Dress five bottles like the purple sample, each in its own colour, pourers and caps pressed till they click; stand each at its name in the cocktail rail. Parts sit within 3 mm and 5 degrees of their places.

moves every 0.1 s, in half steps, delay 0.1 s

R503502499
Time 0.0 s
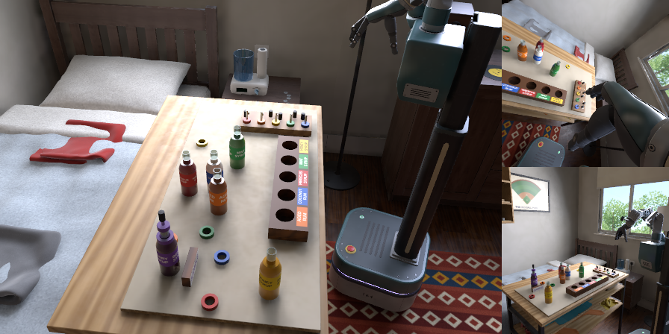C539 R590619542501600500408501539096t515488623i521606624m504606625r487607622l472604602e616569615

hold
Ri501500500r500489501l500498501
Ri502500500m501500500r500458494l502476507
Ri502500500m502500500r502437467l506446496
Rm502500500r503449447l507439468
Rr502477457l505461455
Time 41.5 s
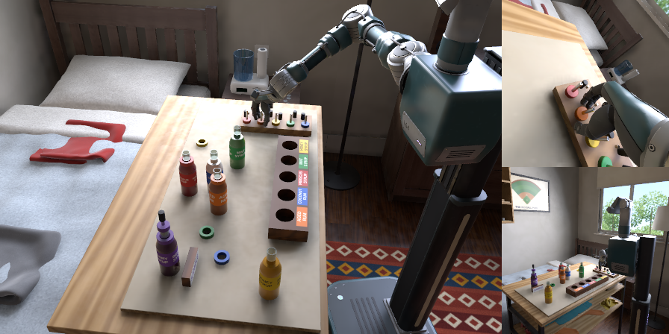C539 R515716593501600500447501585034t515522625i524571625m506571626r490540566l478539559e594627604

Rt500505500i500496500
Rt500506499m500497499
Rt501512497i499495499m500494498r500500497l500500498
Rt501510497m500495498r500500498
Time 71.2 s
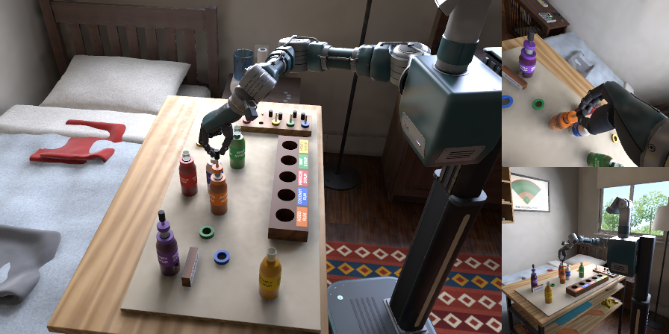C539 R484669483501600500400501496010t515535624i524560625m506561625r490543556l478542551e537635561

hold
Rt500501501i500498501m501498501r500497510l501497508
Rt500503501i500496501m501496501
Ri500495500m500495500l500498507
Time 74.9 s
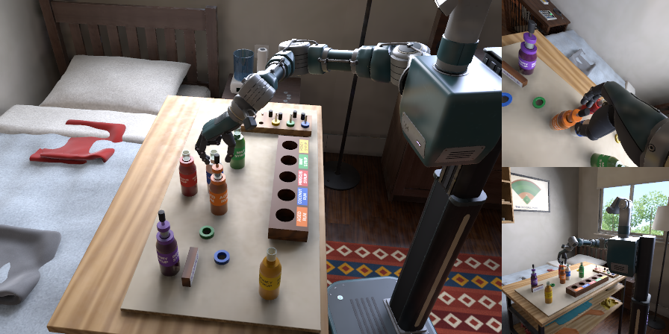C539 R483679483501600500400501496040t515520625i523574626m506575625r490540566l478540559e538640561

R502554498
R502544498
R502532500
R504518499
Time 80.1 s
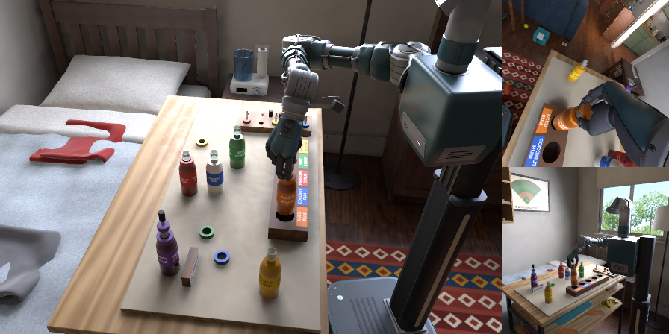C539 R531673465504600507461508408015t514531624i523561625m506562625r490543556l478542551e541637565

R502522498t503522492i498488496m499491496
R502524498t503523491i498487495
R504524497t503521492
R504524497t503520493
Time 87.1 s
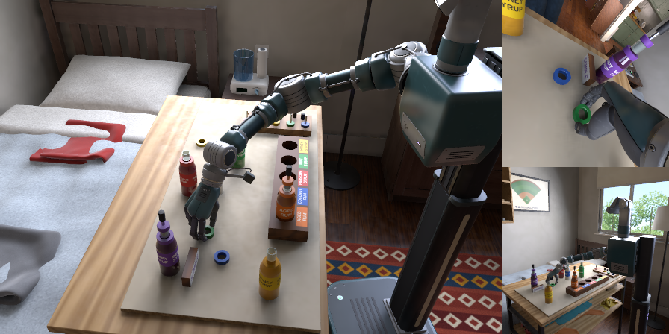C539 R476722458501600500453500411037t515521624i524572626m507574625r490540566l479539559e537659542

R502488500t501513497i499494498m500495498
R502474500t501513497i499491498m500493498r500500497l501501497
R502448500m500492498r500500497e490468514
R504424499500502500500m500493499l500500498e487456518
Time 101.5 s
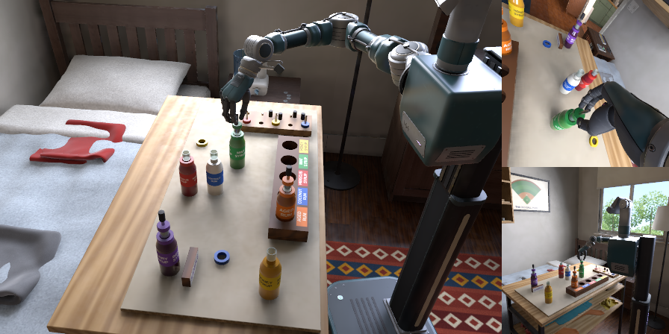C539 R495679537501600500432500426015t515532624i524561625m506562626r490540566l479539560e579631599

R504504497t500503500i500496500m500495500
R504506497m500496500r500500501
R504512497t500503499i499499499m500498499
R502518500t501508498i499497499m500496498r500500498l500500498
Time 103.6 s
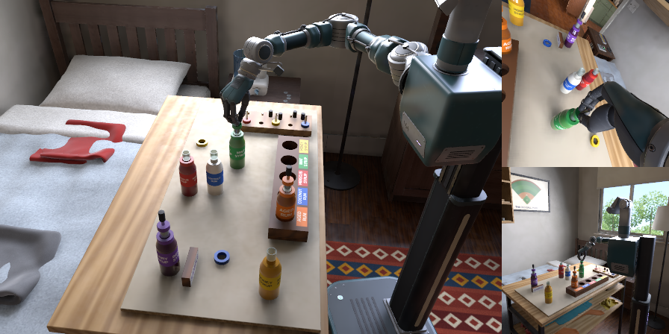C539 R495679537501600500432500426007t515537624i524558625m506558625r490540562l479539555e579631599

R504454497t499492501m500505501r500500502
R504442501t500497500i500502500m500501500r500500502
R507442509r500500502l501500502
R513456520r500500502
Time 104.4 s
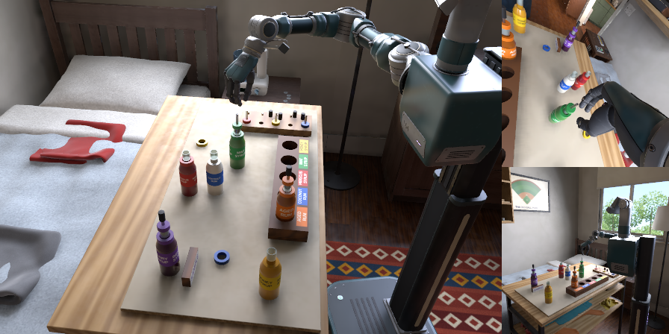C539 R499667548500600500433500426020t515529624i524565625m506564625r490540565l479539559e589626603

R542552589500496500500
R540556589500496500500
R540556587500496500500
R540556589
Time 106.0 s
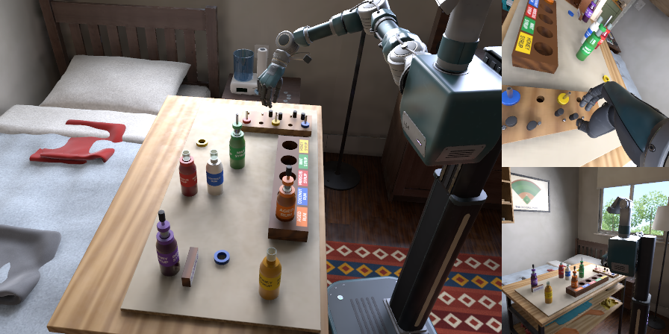C539 R524704605501600499439500421023t515528624i524566625m506566625r490540566l479539560e605621605

hold
R502508498
R502518498
R502532498502500500500
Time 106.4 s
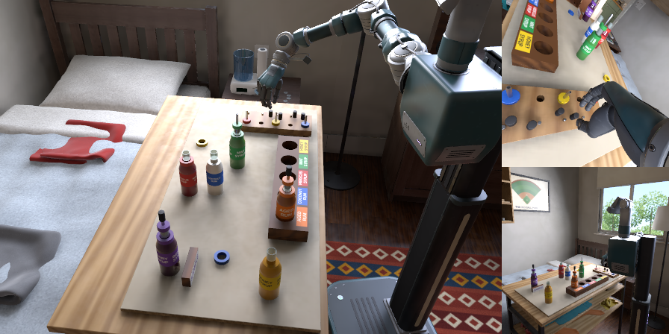C539 R524706605501600499439500421023t515528624i524566625m506566625r490540566l479539560e605621605

R502538498
R502534498
R502524498
R502514498
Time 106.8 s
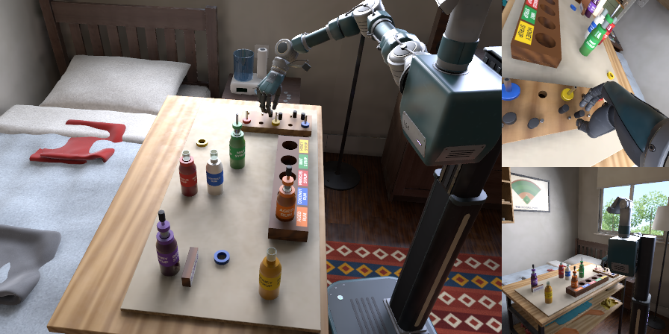C539 R524712605501600500439501421023t515528624i524566625m506566625r490540566l479539560e602623605

R502506498t500502500i500498500m500497500
Rt500505500i500496500m500495500
R504502497m500495500
Rt500504500i500496500m500495500
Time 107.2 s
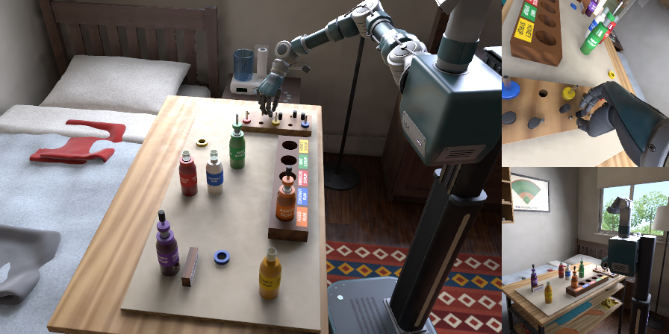C539 R524713605501600500439501421016t515531624i524563625m506562625r490540566l479539560e601623605

R502502498t500503500i500496500m500496500
Rt500503500i500496500
Rt500501500i499500500
R502498500t500505498i499499499m500497498r500500499l500500498
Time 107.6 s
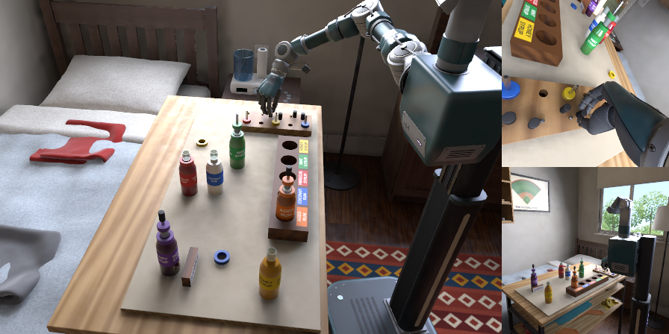C539 R524713605501600500439501421010t515534624i524559625m506558626r490540566l479539560e601623605

R502490500t500503499m500498499r500500497
R501478496t500504499i500498500m500497499l500500497
R498472484t500505499i500498500m500496499r500500497
R491468469t500506499r500500497l501500498
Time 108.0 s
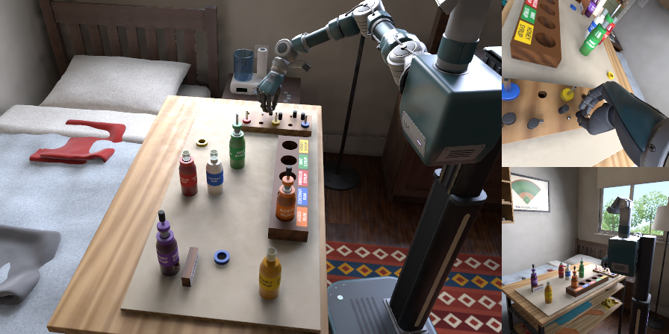C539 R524710604501600500439501421009t515535624i523559625m507558625r491540563l479539557e603622605

R480460448500502500500t500507498i500497499l501501498
R471448430500504500500m499495498r500500497l501501498
R467440416t500507498i500496499l500500498
R466438412500504502500r499501497l500500498
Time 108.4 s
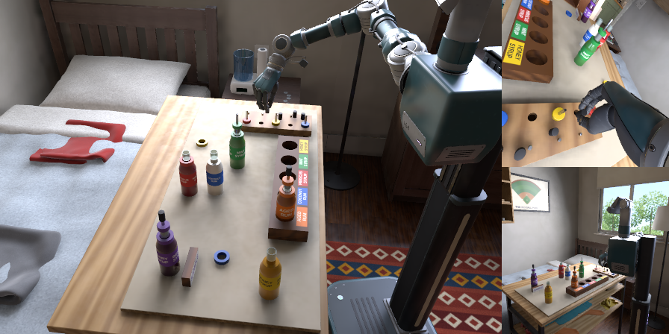C539 R518700591501600500438501422007t515536624i524559625m506557625r491540559l479540554e605620605

R466438410i499496499l500500498
R464438412500504500500
R464438412
R466438410498504500500i499497499m500497499r500501499l500501499
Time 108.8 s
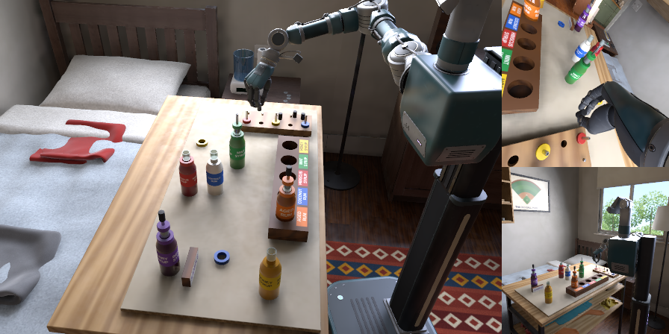C539 R510687574501600501436501423007t515535624i524558625m506556625r490541557l479540552e602621605

R466436410
R466438410498504500500
R464438410500504500500
R466440412500504500500
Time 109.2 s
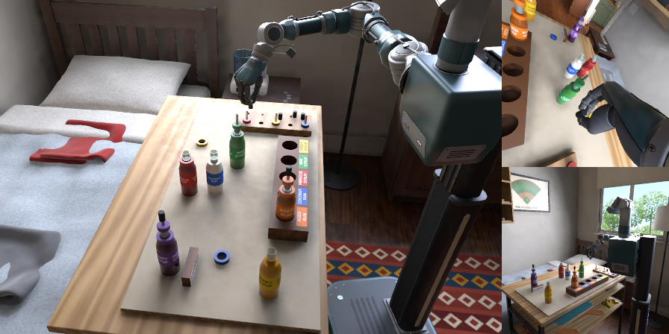C539 R503674556501600500434501425007t515535624i523558625m506557625r490542557l478541552e593625604

R467442414500504500500
R470450420
R476466435500502500500
R485484456
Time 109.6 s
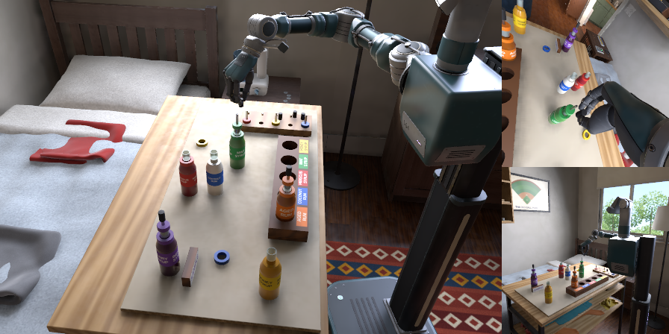C539 R496664540501600500433501426007t515535624i523558625m506557625r490542557l478541552e580628599

R494496477
R500504490
hold
hold
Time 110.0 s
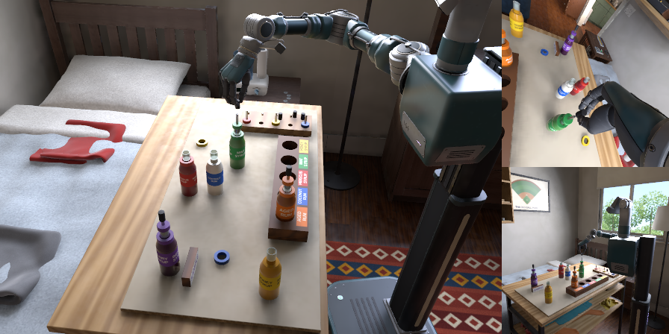C539 R495664537501600500432501426007t515535624i523558625m506557625r490542557l478541552e578629598

hold
R502508498
R500516500
R500522500
R502526500e502494502
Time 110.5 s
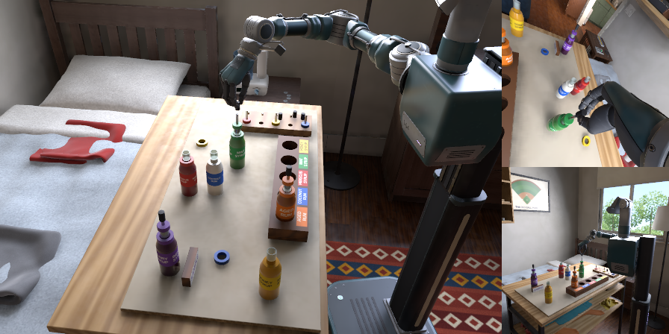C539 R495666537501600500432501426007t515535624i523558625m506557625r490542557l478541552e578629598

R504528497
R502524498
R504526497
R502524498
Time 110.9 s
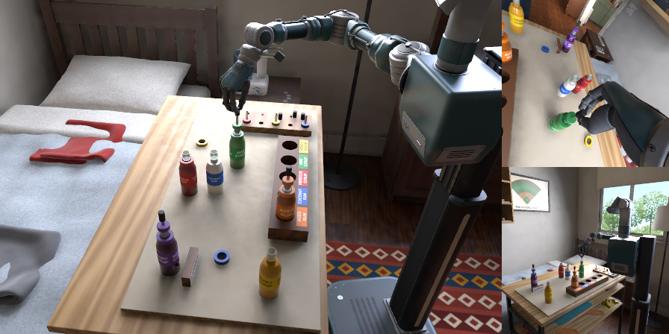C539 R495671537501600500432501426007t515535624i523558625m506557625r490542557l478541552e578629599

R504518499
R502512500
hold
hold
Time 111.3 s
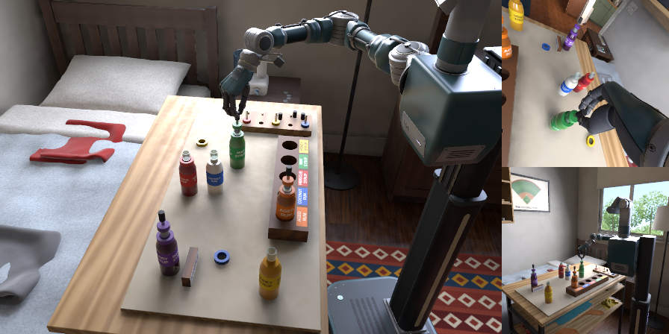C539 R495674537501600500432501426007t515535624i523558625m506556625r490542557l478541552e578630599

R504502497i499496498r500501500
hold
R502500498t500504499i500497499m500498499
R502494498t500502500i500499500m500499500
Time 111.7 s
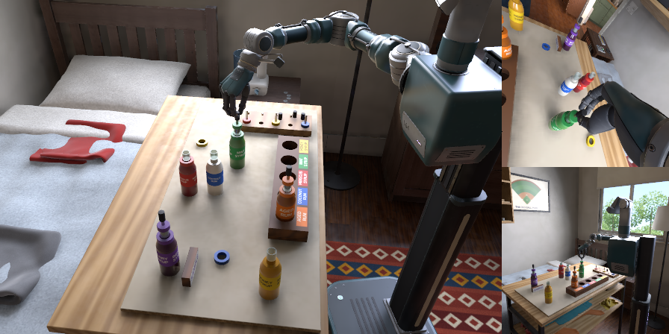C539 R495674537501600500432501426007t515535624i523558624m506556625r490542557l478541552e578630599

R502486498t500499500i500501501m500501500r500499500
R504478497t500499500i500502500m500501500
R504474497t500498500i500502500m500502500
R504482499t500498500i500503500m500503500
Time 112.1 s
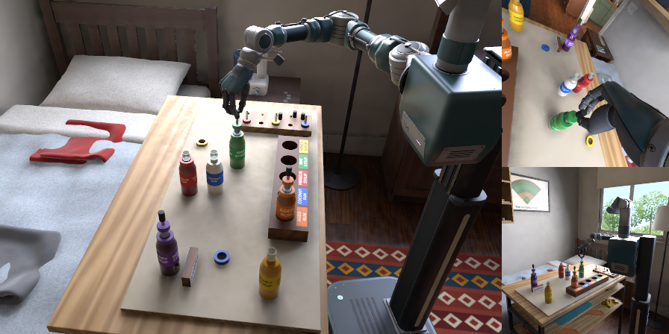C539 R495671537501600500432501426010t515534624i524560625m506558626r490541557l478541552e578629599

R502492498
Ri500501500m500504500r500499502l500499502
R502500498t500499500r500501504l500499503
Rt500503500i500498500m500496500r500499509l501498508
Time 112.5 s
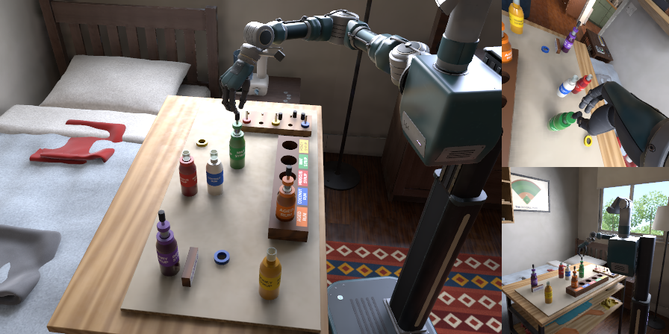C539 R495669537501600500432501426015t515532624i524562625m506562626r490541558l478541553e578629599

Rt500505500i500496500
Ri500496500m500494500
Rt500504500i500495500m500494500l500500501
Rt500504500i500495500m500494500
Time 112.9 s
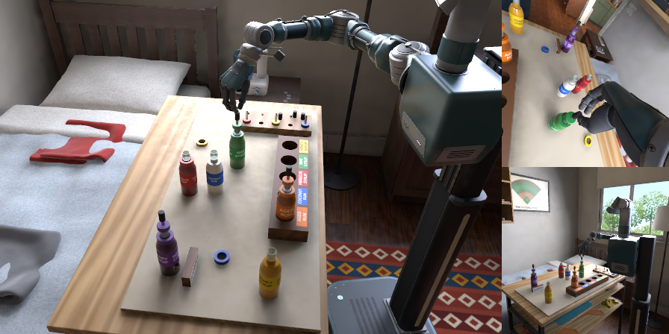C539 R495669537501600500432501426006t515536624i524558625m506557626r490540566l479539560e578629599

Rt500504500i500495500m500495499
Rt500504500i500495500
R504510497t500503500i500497500m500499500
R504520497t500505498i499498499m500497499r500500499
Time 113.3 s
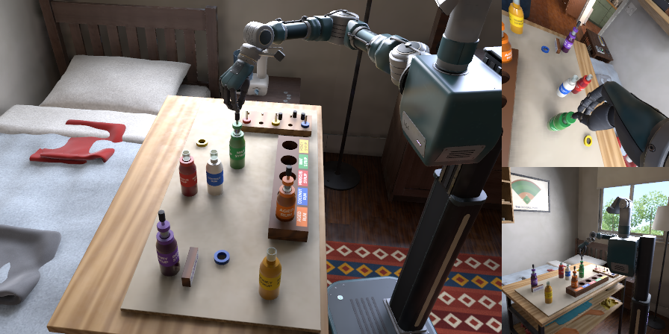C539 R495669537501600500432501426000t515540624i524553626m506551625r490540566l479539560e578629599

R504530499t501511496i499495498m500494497r500500497l500500498
R506538499t502517494i498492497m500493497l501500497
R506546499t502517493m499493497r500500497
R506552499m499493498r500500497l501501497
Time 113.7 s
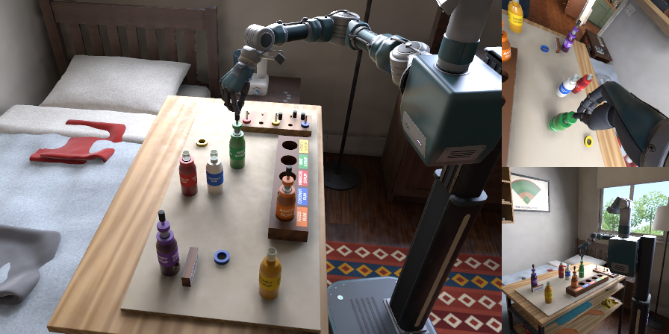C539 R495671537499600500432499427000t515542624i523550625m506548623r490540563l479539557e579629599

Rr500500497
R504552499r500500497l500500498
Rr500500497l500500498
hold
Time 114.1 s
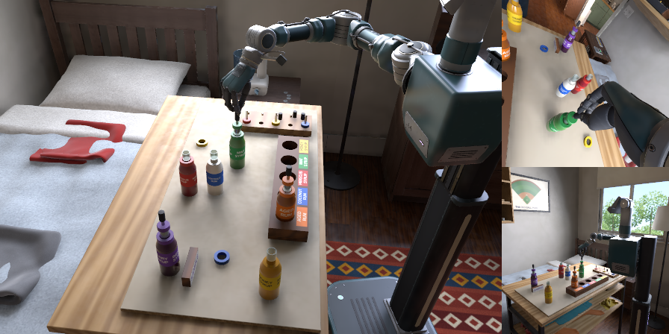C539 R495671537498600500432498427000t515542623i523550625m505547623r491540559l479540554e579629599

R504550499t503519492i498493496m500493497r500501498l500501498
R504538499t503523490i498491495m499491496l500501498
R502524500i497490495
R500512498r499501499l500501499
R502500498t502522490i497490496
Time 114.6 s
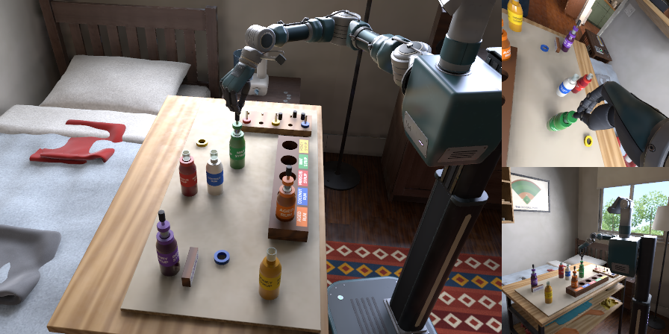C539 R495671537500600500432500426000t516543623i524551625m507547623r491541557l479541552e578630599

R502494498t501512494i499497498m499498498r500500501l500500501
R502492498t499492500i501511501m499514502l501499505
R504490497t498478501i501520501m500524502r500499506l500499504
Rt498476502i502520501m500523502l500499506
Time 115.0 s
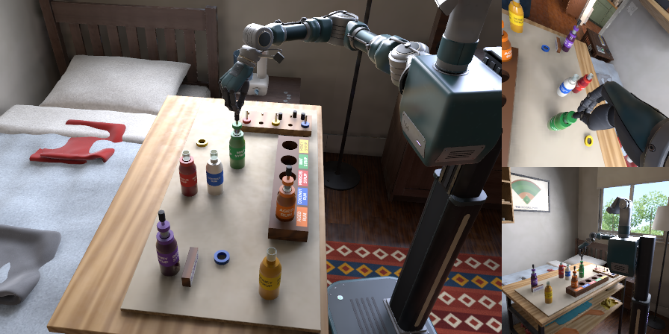C539 R494670537501600500432501426000t516541623i524557625m507554624r490541558l479540554e578629599

R504496497i500513500m499515501l500499504
Rr500500502
R504508497r500500502
R504520497m500501500r500500502
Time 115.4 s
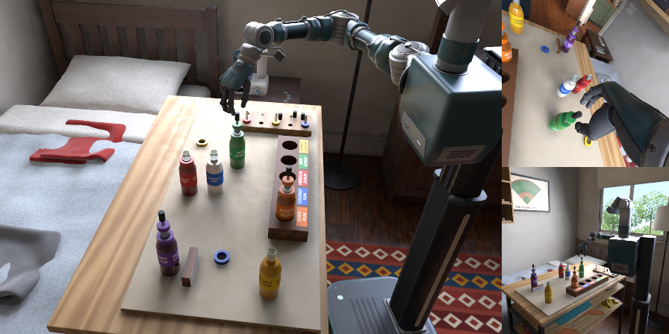C539 R494669537501600500432501426039t515520625i524574626m506573626r490540564l478539559e578629599

R504534497r500500502
R502540498
R504544497
R504544497
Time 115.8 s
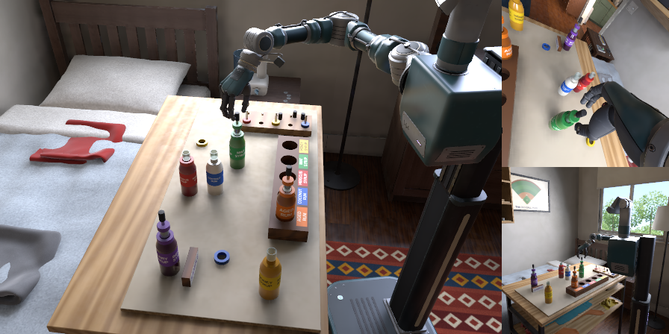C539 R495676537501600500432501426040t515519625i524574626m506574626r490540566l478539559e579631599

R504548497
R502552498
R502546498
R502532498
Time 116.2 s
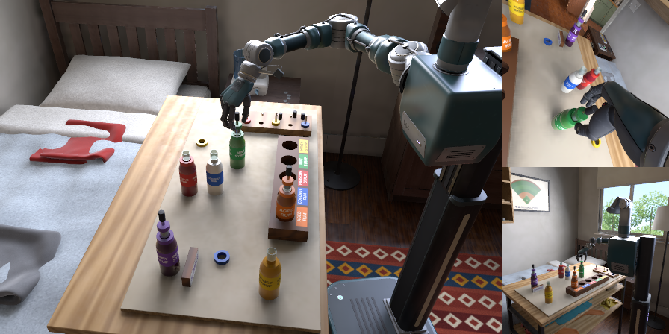C539 R495686537501600500432501426040t515519625i524574626m506574626r490540566l478539559e579633599

R502518498
R502508498t500504500i500496500m500497500
R502504500t500509500i500490500m500491500
Rt500513500i500488500m500487500
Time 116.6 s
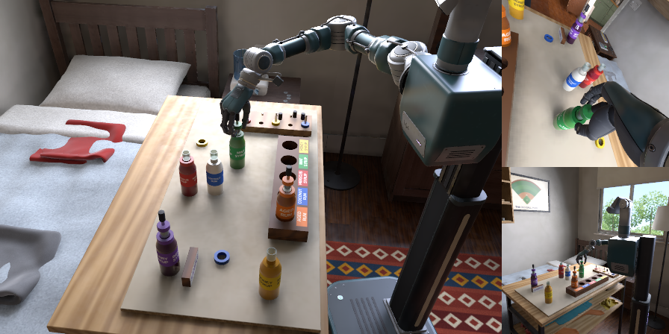C539 R495689537501600500432501426036t515521625i524572626m506573626r490540566l478539559e578633598

R504504499t501505499i499497499m500497499
R504504497t501513497i499493498m500494498r500500498l501500499
Rt500503500i500499500m500499500r500500501l500500501
Rt500504499i500496499m500496499r499500500l501500500
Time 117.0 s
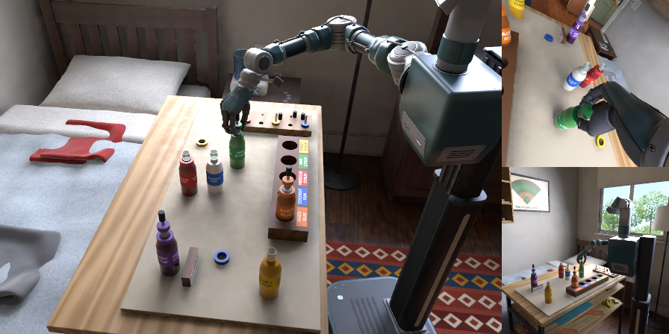C539 R495690537501600500432501426017t515532624i524564625m506564625r490540565l479539559e579633598

Rt501513496i499492498m499492497r500501498l500500498
Rt503523491i498488496m499488495r500500497
Rr500500497l501500497
R502498498i498488496m500488495r500500497l501501498
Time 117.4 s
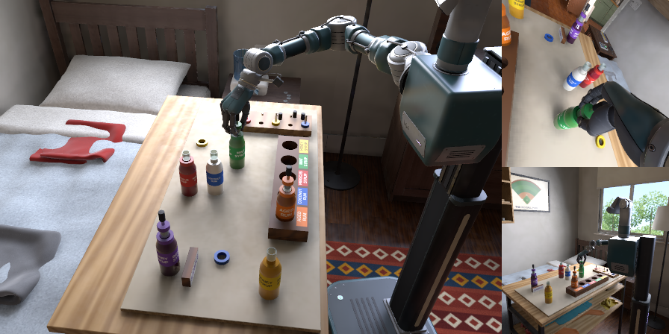C539 R495690537501600500432501426014t516533623i524562625m506563625r490540563l479539557e579633598

R502496498m500488495l501501498
R504490497t502522492r500500497l500500498
R510482497r500500497l500500498
R519472495
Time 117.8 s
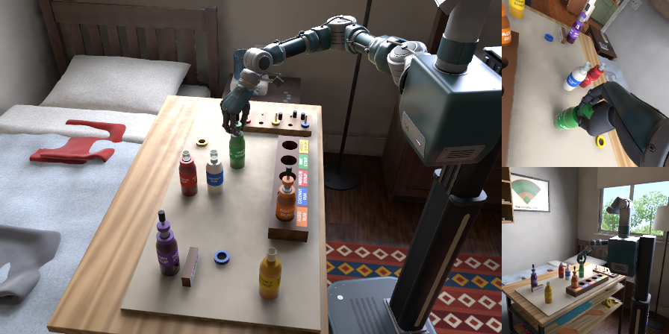C539 R495689537501600500432501426014t516533624i524561625m506563625r490540560l479540554e579633599

R529466492500496500500r500501497l500501498
R543462489502492500500
R558462485502488500500
R572464483504482497500r500501499l500501499
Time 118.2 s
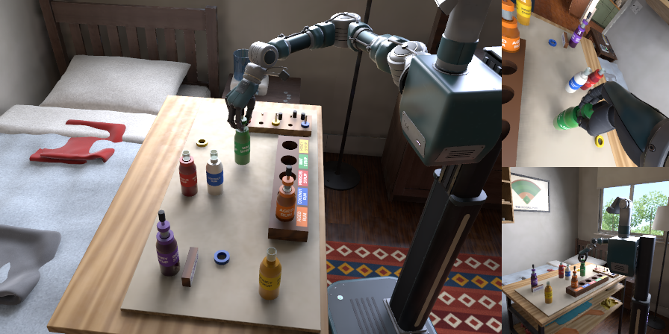C539 R502682536501600501435501424014t516533624i524561625m506563625r490541557l478541552e584629601

R582466481506476497500
R586466479505474495500
R586468479505474495500r499501499
R582474479503474495500
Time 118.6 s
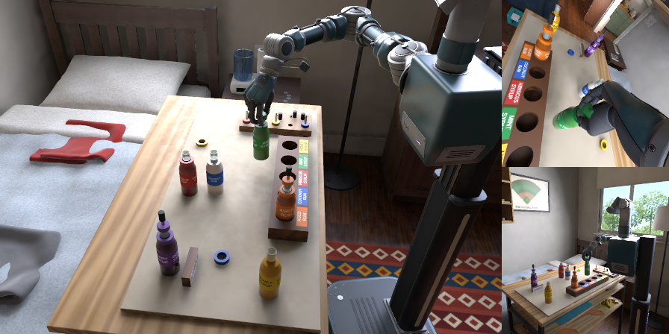C539 R518675532503600505448505415014t516533624i524561625m506563625r490542556l478542551e591625603

R574478483504478497500
R562486484504484497500
R551492488502490498500
R535500491
